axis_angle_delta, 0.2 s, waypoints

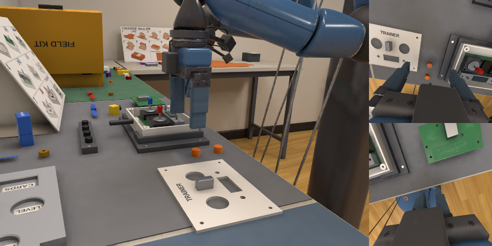R 293 -216 58, 25 0 -97, 0 -100 0, 25. L 396 123 89, 1 1 -100, 11 -99 -1, 94. Base. Camera 543 634 238, -26 -92 -30, -96 26 3

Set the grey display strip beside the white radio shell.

right position: 0.0 0.0 0.0
left position: -0.3 -5.1 1.0; rotation: -0.47 0.88 0.08 0.7
base: 0.0 0.0 0.0
